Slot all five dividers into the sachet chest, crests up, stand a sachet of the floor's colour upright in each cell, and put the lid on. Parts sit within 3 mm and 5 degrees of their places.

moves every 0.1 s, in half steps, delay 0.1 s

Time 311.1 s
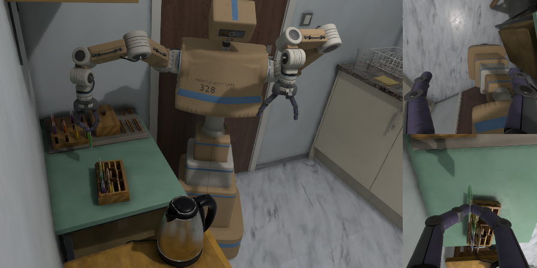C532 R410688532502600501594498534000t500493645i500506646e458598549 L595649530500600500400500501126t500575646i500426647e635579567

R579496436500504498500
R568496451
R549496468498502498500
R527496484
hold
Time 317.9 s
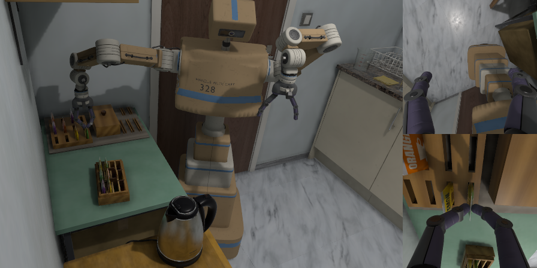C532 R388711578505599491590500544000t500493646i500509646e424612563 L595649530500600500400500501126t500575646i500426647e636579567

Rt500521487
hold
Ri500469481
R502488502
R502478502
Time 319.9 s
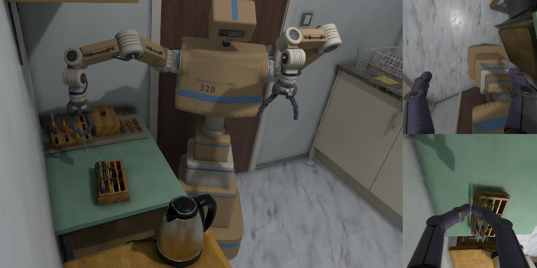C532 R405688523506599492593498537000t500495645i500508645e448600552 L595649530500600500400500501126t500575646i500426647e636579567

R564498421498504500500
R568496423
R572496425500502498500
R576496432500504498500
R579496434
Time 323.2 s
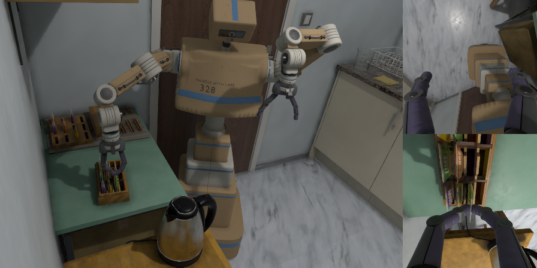C532 R442705488506599491595497532000t500495645i500508645e464619541 L595649530500600500400500501126t500575646i500426647e636579567

R502532504
R502518504
hold
hold
hold
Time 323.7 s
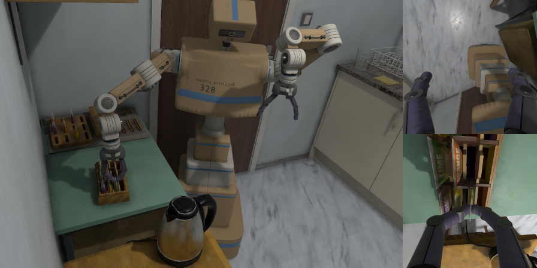C532 R442711488506599491595497532000t500494645i500508645e464622540 L595649530500600500400500501126t500575646i500426647e636579567

R502496502498500502500
R502494502498500504500
hold
R502496504500500502500
R502498504
R502500504
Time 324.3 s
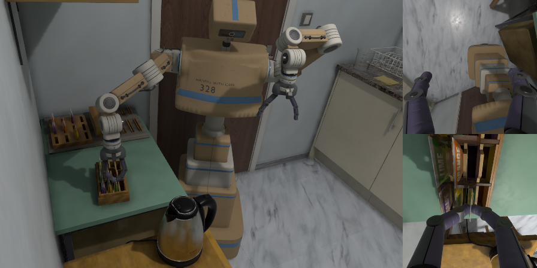C532 R442711488504599490595499532000t500494645i500508645e466622540 L595649530500600500400500501126t500575646i500426647e636579567

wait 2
R502500504t500516492i500475486
Rt500505497i500491496
R502498504t500499500i500501500
R502494504t500497500i500503500
R502484504t500497500i500504500
R500474504
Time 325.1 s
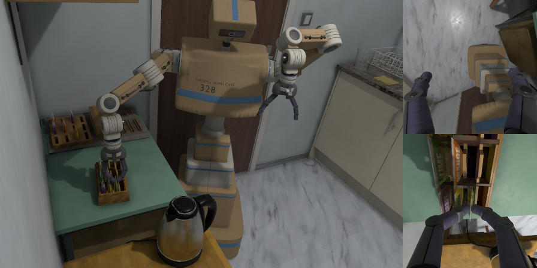C532 R442711488504599490595499532002t500492646i500510646e466621540 L595649530500600500400500501126t500575646i500426647e636579567

R500462502t500497500i500501500
R498458506t500497500
R478472528t500497500i500501500
R454488553502498502500i500501501
R436496569504498502500
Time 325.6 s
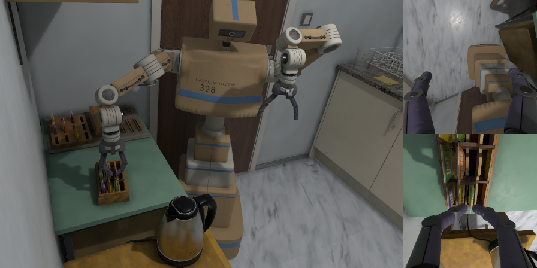C532 R439704492504599490595500532008t500487646i500512646e467616541 L595649530500600500400500501126t500575646i500426647e636579567

R428498579506496502500
R423498580506496502500
R423498582506498504500
R425498580506498504500
R425498580506496504500e459498509
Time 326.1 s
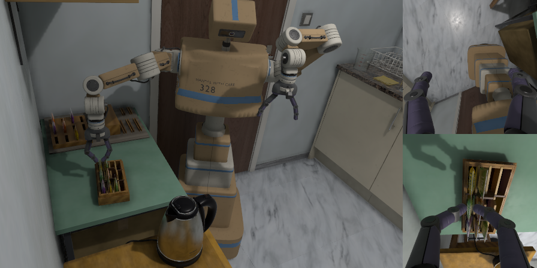C532 R419704512501600494594501534010t500487646i500513647e461615542 L595649530500600500400500501126t500575646i500426647e636579567

R425498580e449492514
R425496580506498502500e447496516
R426496578506498504500
R426498578506496504500
R426498578
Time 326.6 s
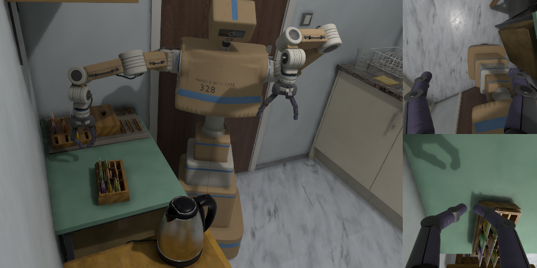C532 R398704533499600498593502537010t500487646i500513647e447615546 L595649530500600500400500501126t500575646i500426647e636579567

R426496578504498502500
R425496580506496504500
R426498578506496504500
R426498578504498504500
R428496579504498504500
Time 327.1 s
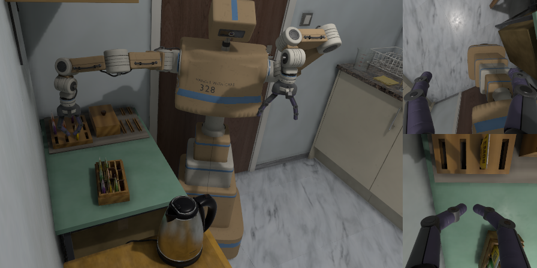C532 R377704554497600503592502540010t500487646i500513647e429617556 L595649530500600500400500501126t500575646i500426647e636579567

R425496580504496504500
R426496578504496504500
R428496579504498504500
R430496575504498504500
R443496560504498504500
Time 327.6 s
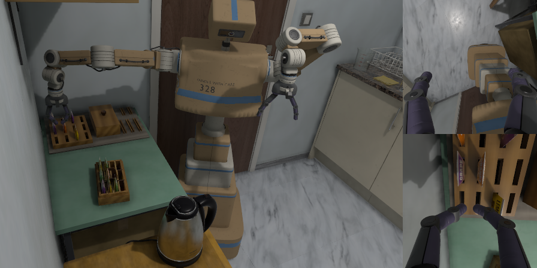C532 R357704574494600506590503543010t500487646i500513647e413621574 L595649530500600500400500501126t500575646i500426647e636579567

R458498545
R480496525
R493496509500500502500
R502496502
hold
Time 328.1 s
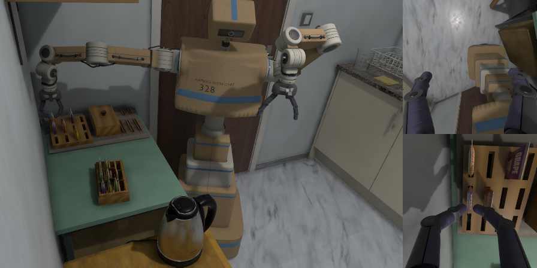C532 R349704582493599508590503543010t500487646i500513647e408622581 L595649530500600500400500501126t500575646i500426647e636579567

hold
hold
hold
R504496500
R504494498
hold
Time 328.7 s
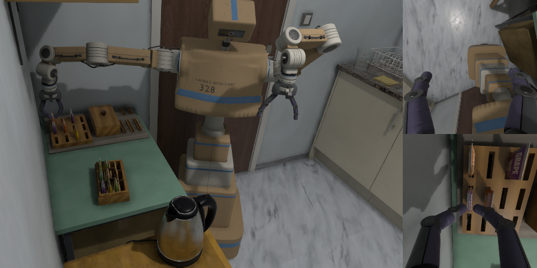C532 R349704582492599508590504543010t500487646i500513647e408622581 L595649530500600500400500501126t500575646i500426647e636579567

hold
hold
R502514504500498504500t500504501i500495500
R500528504498498506500
R500532502t500505500i500495500
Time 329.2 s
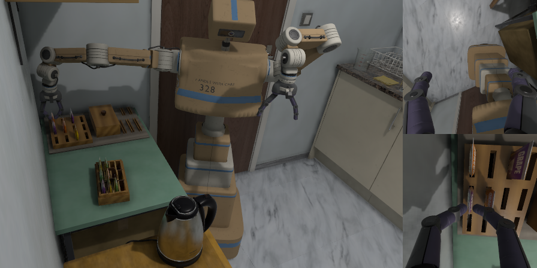C532 R349707582490599507590506544004t500489646i500510647e409624579 L595649530500600500400500501126t500575646i500426647e636579567

R502528502t500506500i500494500
R502516502500500502500t500504498i500496498
Rt500511494i500483491
Rt500519489i500471483
Rt500523487i500467479
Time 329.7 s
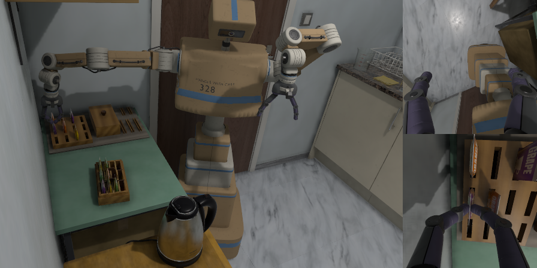C532 R349711582489599507590507544000t500493645i500507646e409626578 L595649530500600500400500501126t500575646i500426647e636579567

hold
Ri500469480
hold
R504496502
R504488502
R502478502
R504456500
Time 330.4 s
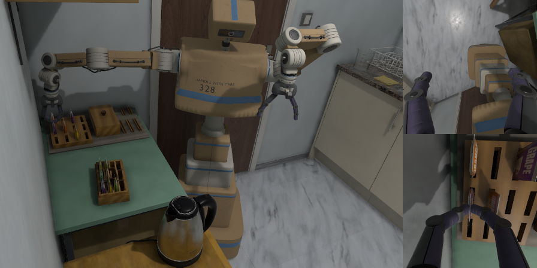C532 R349710582489599507590507544000t500493645i500507646e409625578 L595649530500600500400500501126t500575646i500426647e636579567

R508436497
R525424482
R547422466498502498500e539438463
R564432451498504496500e554432454
R575446442498504496500e562444449
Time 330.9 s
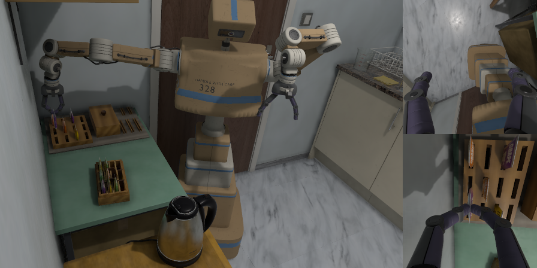C532 R357692575490599505590507543000t500493645i500507646e418611570 L595649530500600500400500501126t500575646i500426647e636579567

R579468436498502496500e565466445
R581484434498504496500
R586494432498504496500
R586496432496504496500
R586496430496504496500
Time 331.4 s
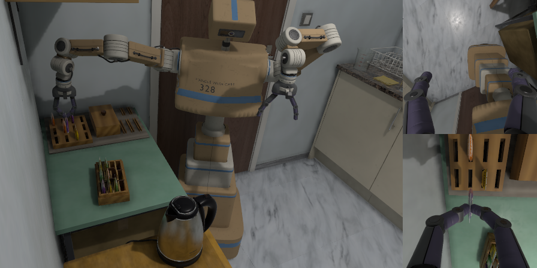C532 R378688556492600503592506540000t500493645i500507646e437605556 L595649530500600500400500501126t500575646i500426647e636579567

R584496430498502496500
R586496430498502494500
R586496432496504494500
R583496434496504496500
R581496434496504496500
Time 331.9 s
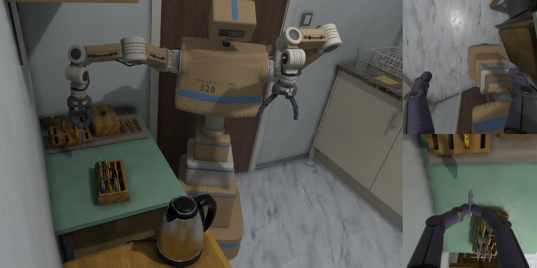C532 R400688538496600501593503537000t500493645i500507646e455603548 L595649530500600500400500501126t500575646i500426647e635579567

R584494430
R584494432496502496500
R584496432496504496500
R581496434496504496500
R581496434496502498500
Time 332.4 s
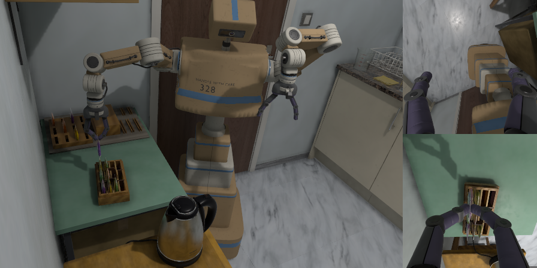C532 R423687519499600499594501534000t500493645i500507646e469602546 L595649530500600500400500501126t500575646i500426647e635579567

R579496436496502498500
R562496449496504498500
R545496463
R523496482498500498500
R508498497498500498500
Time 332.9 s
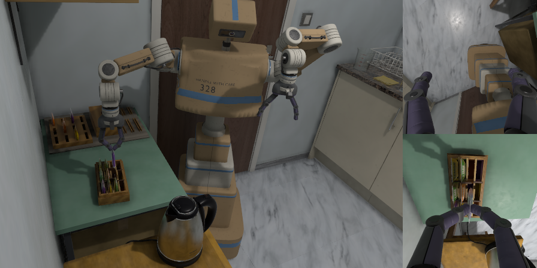C532 R437687506500600498595501532000t500493645i500507646e475602546 L595649530500600500400500501126t500575646i500426647e636579567

hold
hold
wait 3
R498498504
hold
hold
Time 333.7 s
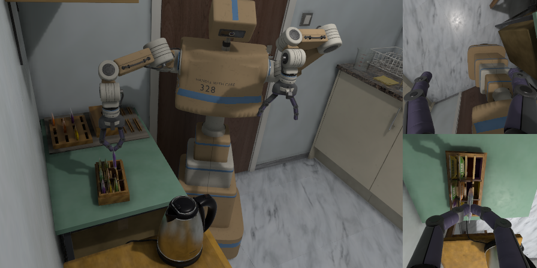C532 R437687506501600497595500532000t500493645i500507646e474602546 L595649530500600500400500501126t500575646i500426647e636579567

hold
R500510502500500502500
R498524500
R498530500
R500528502
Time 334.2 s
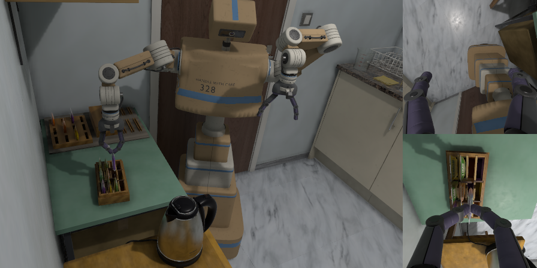C532 R436692506500600497595501532000t500493645i500507646e474605544 L595649530500600500400500501126t500575646i500426647e636579567

R502522502
R502518504
R500516506500500502500
R500514506502500502500
R502516500508500503500
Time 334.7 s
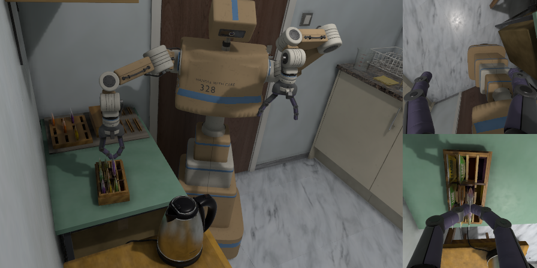C532 R436698506499600498595501532000t500493645i500507646e475608543 L595649530500600500400500501126t500575646i500426647e636579567

R504522494512500505500
R505534490514500505500
R505546490514500505500
R502548494510500503500
R502540498504500502500
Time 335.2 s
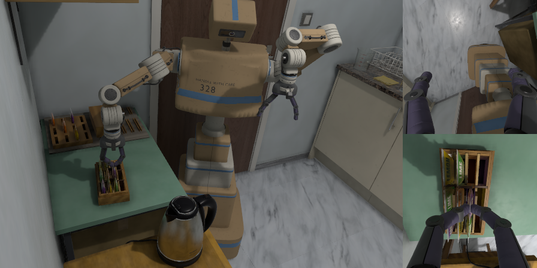C532 R437708504496599509595501532000t500493645i500507646e470617540 L595649530500600500400500501126t500575646i500426647e636579567

R502522500
R502504502
hold
hold
R500500502t500516491i500475486
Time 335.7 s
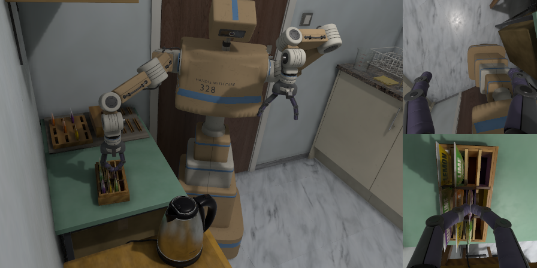C532 R437711503495599509595502532000t500493645i500507646e470620540 L595649530500600500400500501126t500575646i500426647e636579567

Rt500506497i500491496
R502498504t500499500i500501500
R502494504t500497500i500503500
R502484502t500496500i500504500
R500474502
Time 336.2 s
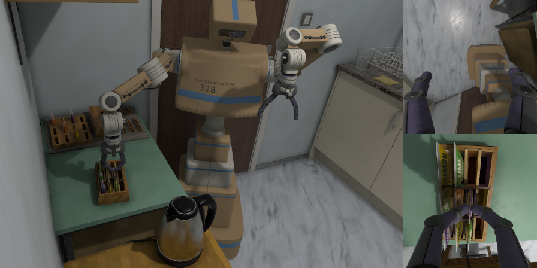C532 R437710503495599509595502532003t500490646i500510646e470619540 L595649530500600500400500501126t500575646i500426647e636579567

R500462504t500498500
R497458508t500498500i500502500
R480470527502498500500
R456488549
R439498565502498502500
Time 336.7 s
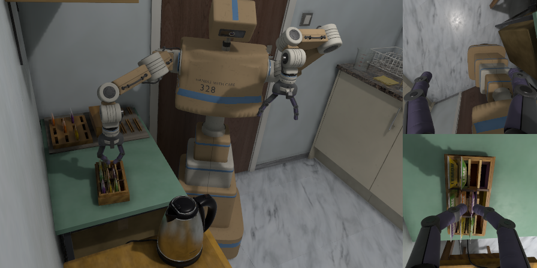C532 R432703508495599510594502533009t500487646i500513646e470614541 L595649530500600500400500501126t500575646i500426647e636579567

R430498571502498502500
R428498575502496502500t500499500
R428498577502496502500
R428498577502498504500
R428498575504498504500
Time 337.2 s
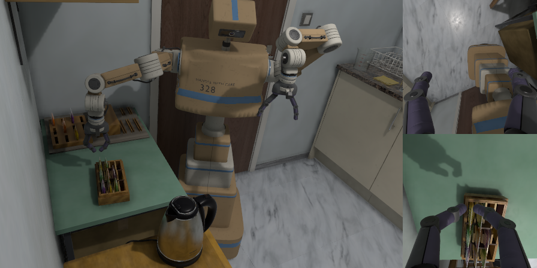C532 R413704528493599511594503535010t500486646i500513646e465615542 L595649530500600500400500501126t500575646i500426647e636579567

R428496575504496502500
R428496579
R428498577502498502500
R428498577502496504500
R430496573502496504500
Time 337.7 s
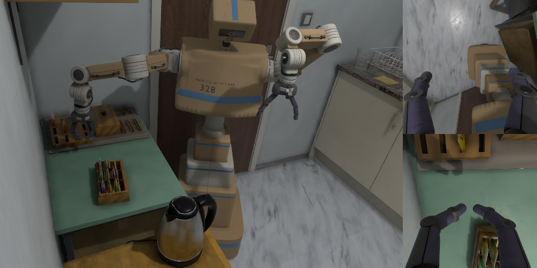C532 R393704547491599512592504538010t500486646i500513646e451617544 L595649530500600500400500501126t500575646i500426647e636579567

R428496577502498504500
R428498577502498502500
R430498575502496502500
R428496575502496504500
R428496575502498504500
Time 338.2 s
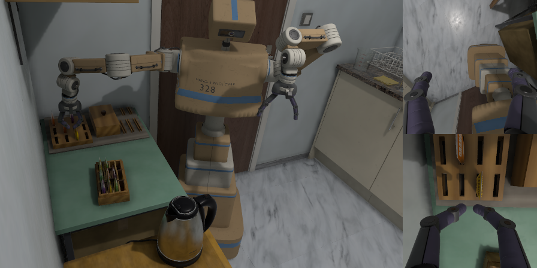C532 R373704567489598514591505541010t500486646i500513646e433620553 L595649530500600500400500501126t500575646i500426647e636579567

R430496575502498504500
R428496577502496504500
R428496575
R430496575502498502500
R432496573502496504500
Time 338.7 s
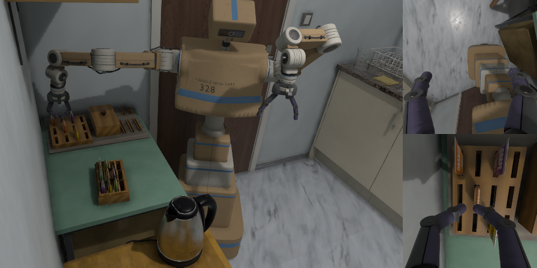C532 R353704587487598515590505543010t500486646i500513646e415622570 L595649530500600500400500501126t500575646i500426647e636579567

R437496565
R450496554500498504500
R463498543
R478498524
R493496509
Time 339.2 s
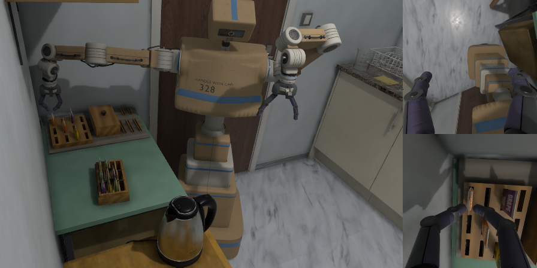C532 R341704600485598516589506545010t500486646i500513646e405624588 L595649530500600500400500501126t500575646i500426647e636579567

hold
hold
hold
hold
hold
R504496500
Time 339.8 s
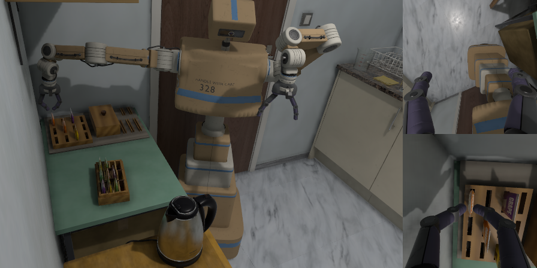C532 R340704600485598516589507545010t500486646i500513646e405624587 L595649530500600500400500501126t500575646i500426647e636579567

hold
hold
hold
R502512502t500504500i500496500
R502528502500502500500
